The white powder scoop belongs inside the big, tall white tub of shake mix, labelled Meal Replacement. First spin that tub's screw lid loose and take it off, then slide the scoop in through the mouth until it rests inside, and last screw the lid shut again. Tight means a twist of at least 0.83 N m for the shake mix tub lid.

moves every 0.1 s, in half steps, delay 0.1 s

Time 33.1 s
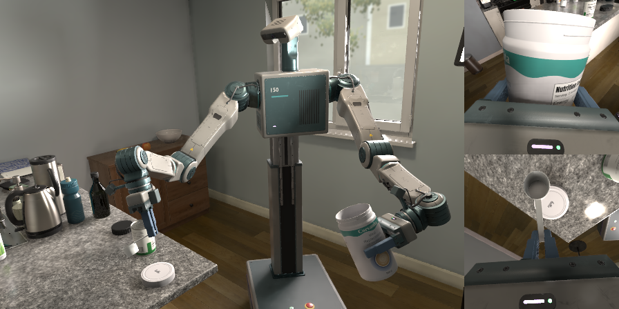C516 R441618460522595480507519598009e446599554 L574625441408537486495524597094e622593540

R648438457490496466500
R649438462491494464500
R651436468493494465500
R652438473493492465500
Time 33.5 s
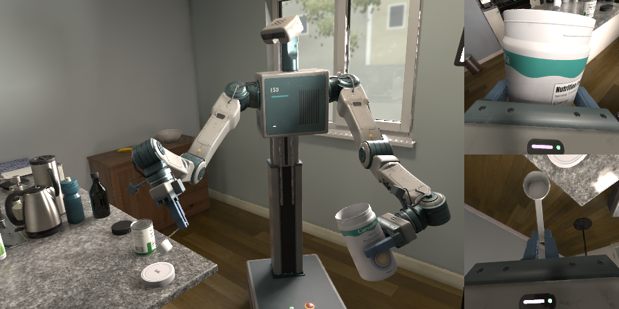C516 R465608452541588476509523597009e456598547 L574625441408537486495524597094e622593540

R653438479495492466500
R653438483495490466500
R654436489495490466500
R654436493496490467500
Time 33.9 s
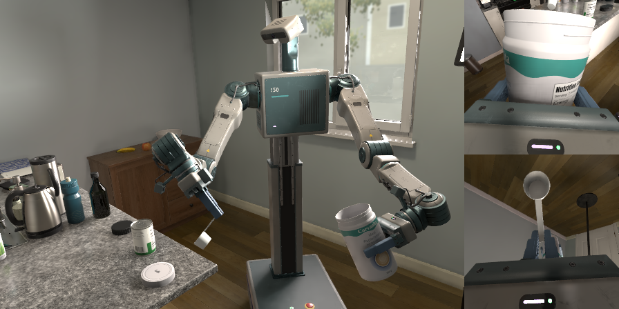C516 R490599448558578475509524597009e467598542 L574625441408537486495524597094e622593540

R655436499496488467500
R654438505498488468500
R654438509498486468500
R653438514499486471500
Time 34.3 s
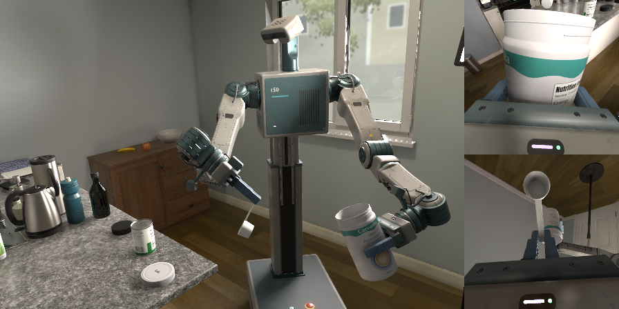C516 R515589447573565478507524597009e479599537 L574625441408537486495524597094e622593540

R653438518499484471500
R653438523499484471500
R649440528501484472500
R637444532501486475500
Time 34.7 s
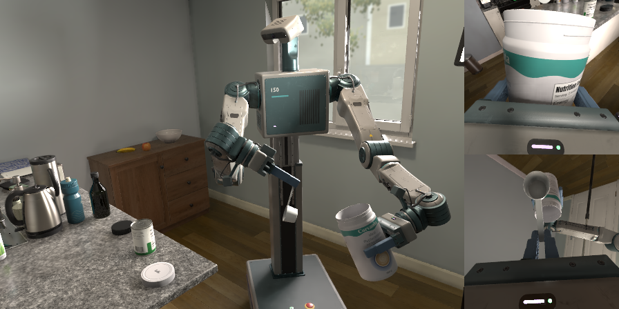C516 R540580449584552485503524597009e493599535 L574625441408537486495524597094e622593540

R620450533501486479500
R594462529500488484500
R567470524500492488500
R539482517500496493500
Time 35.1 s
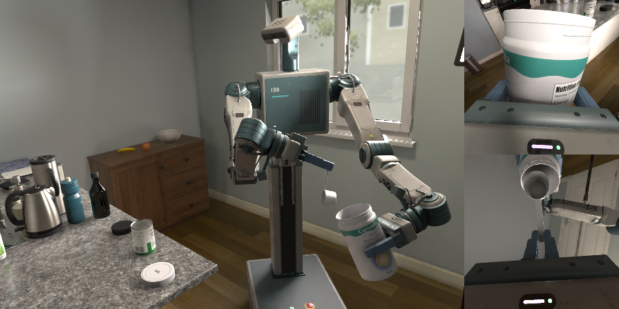C516 R561572453591541492498523597009e506598534 L574625441408537486495524597094e622593540

hold
hold
hold
hold
